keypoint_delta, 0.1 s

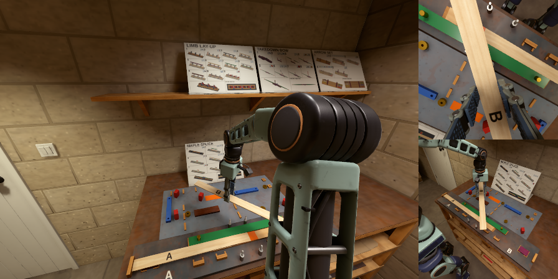R 93 484 495, 0 100 -1, -54 -1 -84, 37. Base. Camera 691, 0 39 92, 100 0 0

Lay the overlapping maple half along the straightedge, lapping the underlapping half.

R521500498501500487501500513 B500500500
